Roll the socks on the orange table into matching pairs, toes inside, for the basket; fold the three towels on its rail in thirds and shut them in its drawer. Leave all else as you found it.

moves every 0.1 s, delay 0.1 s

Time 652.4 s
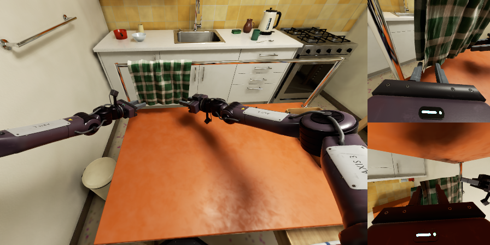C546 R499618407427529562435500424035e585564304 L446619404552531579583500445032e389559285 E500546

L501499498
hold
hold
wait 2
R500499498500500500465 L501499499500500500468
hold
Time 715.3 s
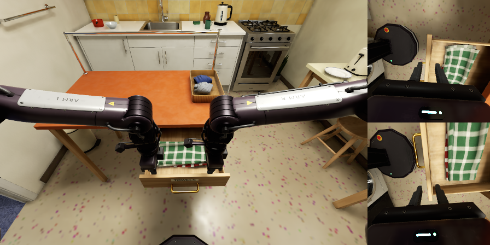C546 R526633318500600500499500600034e591534300 L472633318500600500499500600033e408536298 E500546

hold
hold
hold
R496505493505500501500 L492497499500500500508
R492510487510499502497 L484494500500500500516
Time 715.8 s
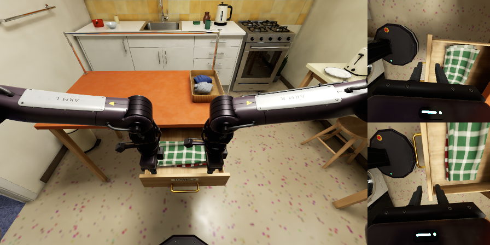C546 R526634318500600501499499600034e591534299 L472633318500600500499500600033e408536298 E500546

R491512485512499503500 L481494500
R490513486512499503500 L482495500501500500523
R491513487512499503500 L483495501
R491513489512499503500 L483495501500500500513
R491513490512499503500 L484495500
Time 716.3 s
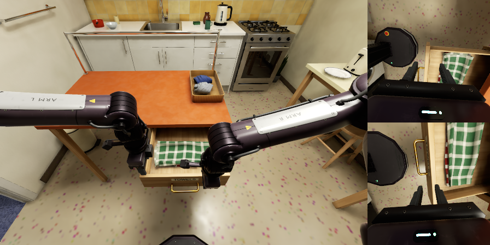C546 R521641311495597523498477597031e590538301 L462631319500600500499500600062e400535293 E500546

R491512491512499503497 L485495500500501500507
R491512492512499503500 L486495500
R491513494511499503500e482514509 L486496500500500500507
R491513495511499503500e481515508 L487496501
R491513496510499502500e480518508 L487496501500500500507
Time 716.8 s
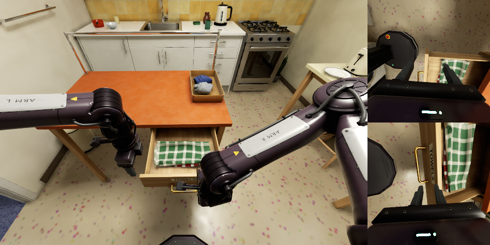C546 R516649308489589544498456590028e582546306 L454629320501600500500500600077e393535287 E500546

R491513496509499502500e480518506 L488496500
R491513497509499502500 L488496499500500501506
R492514496510499502500 L488496500e495497494
R492513497510499502500 L489496500500500500507e495496493
R491513497509499502500 L490496500
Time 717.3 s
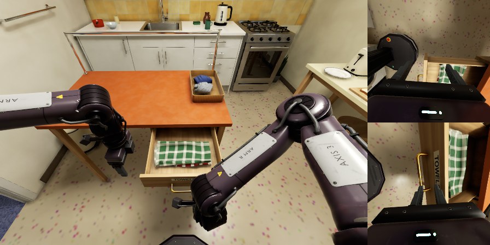C546 R511656306485579559498440580028e570557309 L447627320500600500500500600096e389535282 E500546

R491514497509499501500 L490497500500500500506
R491514497510499501500 L490497500
R491513497510499502497 L491497500500500501507
R491513498510498502500 L492497500
R492512499509498502500 L493497500
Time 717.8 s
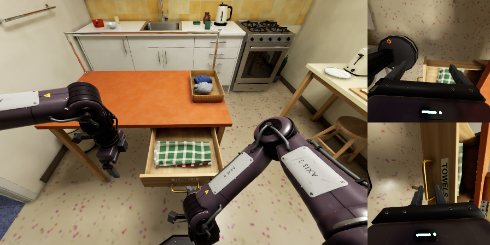C546 R506664306481567572498426568028e562573307 L441625321500600500500500600110e386534278 E500546

R495507499 L495498499
hold
hold
hold
R500499499
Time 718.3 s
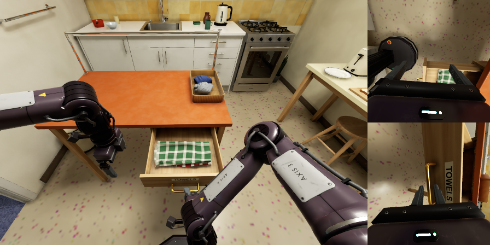C546 R504667306479562576498422563025e557576306 L439625321500600500500500600110e385535277 E500546

L501499499
hold
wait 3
R501500499
R502500499 L502498499
hold
